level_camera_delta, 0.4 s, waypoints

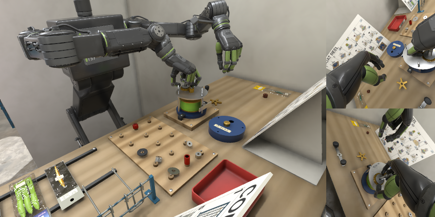R 68 295 675, 1 100 0, 97 -1 -23, 22, tips 16 21 107, 17 71 108, 6 44 64, -10 42 58, -22 41 52. L 219 236 708, 1 100 1, -29 -1 96, 20, tips 15 -29 124, 24 -64 125, 6 -64 125, -10 -40 66, -21 -39 60. Base. Camera 408, -3 49 87, 100 7 0

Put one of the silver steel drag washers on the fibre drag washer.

R501495501500500500503t500498500i499503500m500499512r500498507l501498506 L500500500500500500501t499500500i500500500m500500500r500500499l500500500 B500500500
